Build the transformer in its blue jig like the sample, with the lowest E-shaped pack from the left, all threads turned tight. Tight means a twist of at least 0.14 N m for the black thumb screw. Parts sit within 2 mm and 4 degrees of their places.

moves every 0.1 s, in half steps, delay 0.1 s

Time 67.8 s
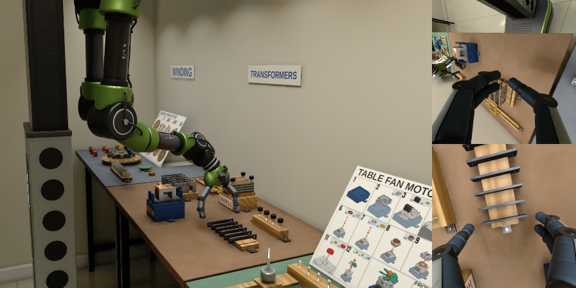C510 R509616589511597477406502466104t500439645i512561647m488560646e434534533 L413587702528577442467564569012t500516645i512486646m488486646e395535636

hold
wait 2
R498504499
R498506499
R498512499
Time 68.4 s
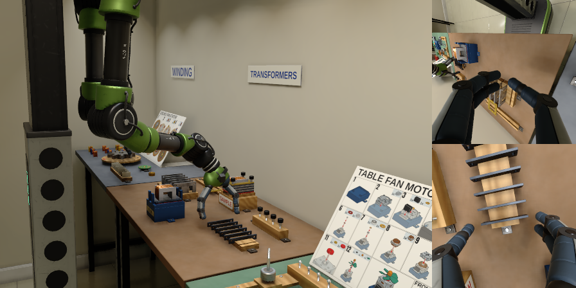C510 R509616589511597477406503466104t500439645i512561647m488560646e434534533 L413587702528577442467564569012t500516645i512486646m488486646e395535636

R498518499
R498524499
R498528499
R500526500
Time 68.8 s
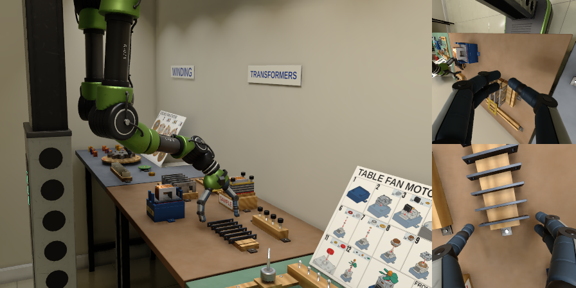C510 R508619589511597476406503466104t500439645i512561647m488560646e435534534 L413587702528577442467564569012t500516645i512486646m488486646e395535636

R499522497t500505500i500496500m500495500
R501514498
R499510497t500505500i500496500m500494500
Rt500505500i500495500m500495500
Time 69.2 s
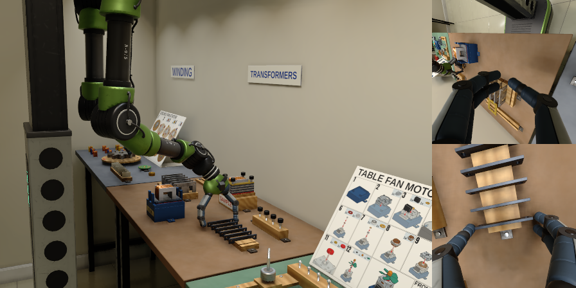C510 R509623589511597477406503466096t500443645i512558647m488556646e436534535 L413587702528577442467564569012t500516645i512486646m488486646e395535636

hold
Rt500504500i500498500m500497500
R498498499t500512501i500492501m500492501
R498492499t500518500i500487501m500487501
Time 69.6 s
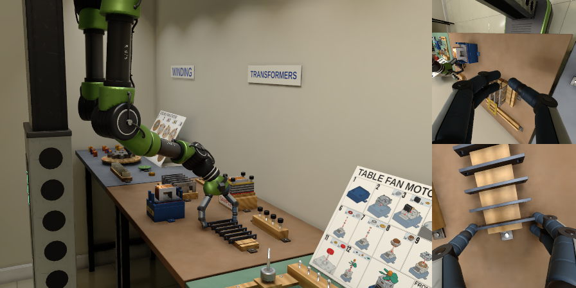C510 R509624589511597477406503466090t500446645i512556647m488551646e436534535 L413587702528577442467564569012t500516645i512486646m488486646e395535636

R498482499t500512501i500489501m500492501
R496462500t500508500m500496500
R491442505t500504500i500489501m500502500
R473422518t500502500i500491501m500504500
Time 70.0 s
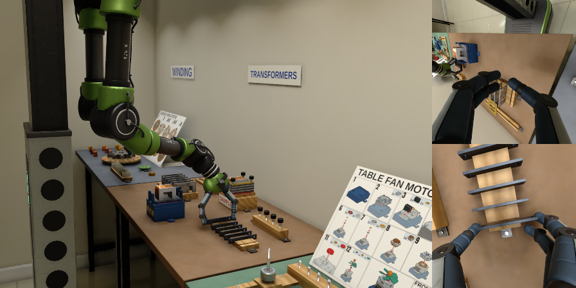C510 R508620589511597477406503466082t500450646i512558646m488542647e435534534 L413587702528577442467564569012t500516645i512486646m488486646e395535636

R453410533t500502500i500492500m500505499
R426406549t500501500i500493500
R405406563i500494500m500503499
R391414574t500502500
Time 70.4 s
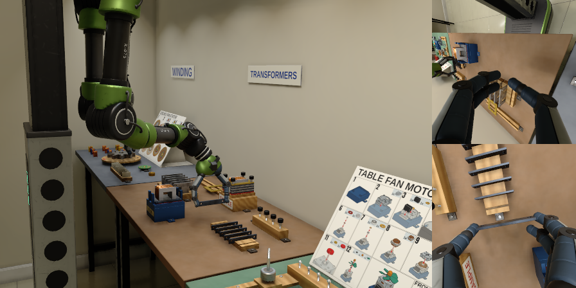C510 R500606595512597477406503466086t500448645i512557646m488547647e434533530 L413587702528577442467564569012t500516645i512486646m488486646e395535636

R383428581t500502500i500495501m500502500
R377452585
R373476590t500502500
R367500591i500496500
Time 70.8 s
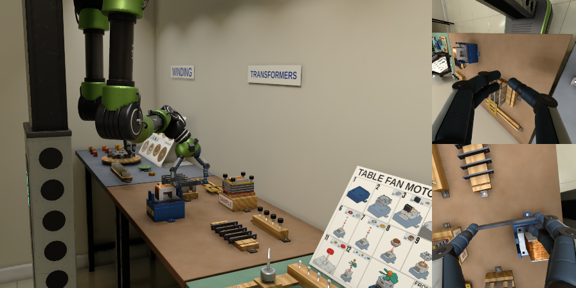C510 R481595608512597477406504466088t500447645i512556646m488549646e440534530 L413587702528577442467564569012t500516645i512486646m488486646e395535636

R369516592t500502500m500501500
R383532581
R404542565
R436548540
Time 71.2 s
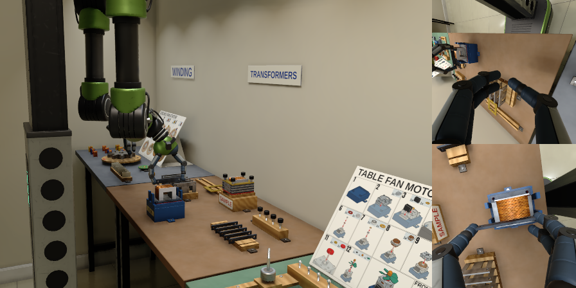C510 R461598623512596477406503466088t500447645i512556646m488549646e443535543 L413587702528577442467564569012t500516645i512486646m488486646e395535636

R464546520
R484536506
R494522499
hold
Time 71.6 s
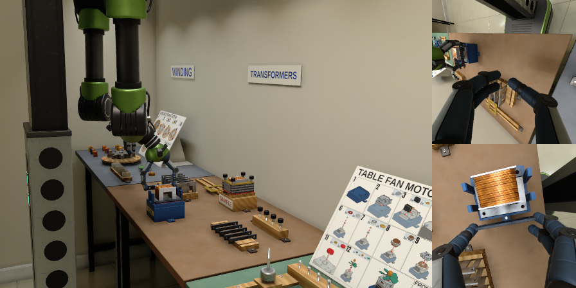C510 R454605627511597477406503466089t500447645i512556646m488549646e442535550 L413587702528577442467564569012t500516645i512486646m488486646e395535636

R499504497
hold
hold
hold
R501502498
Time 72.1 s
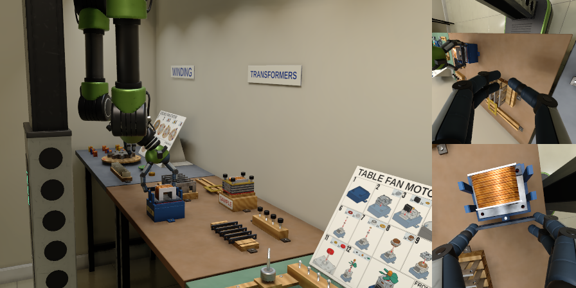C510 R454606627511597477406503466089t500447645i512556646m488549646e442535550 L413587702528577442467564569012t500516645i512486646m488486646e395535636

R502506496
R503512495
R503518493
R504518491
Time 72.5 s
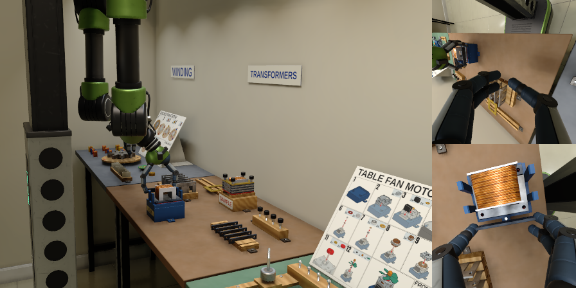C510 R455607627511597477406503466089t500447645i512556646m488549646e442535550 L413587702528577442467564569012t500516645i512486646m488486646e395535636

R505516489
R506510487
R506506487
R505502489
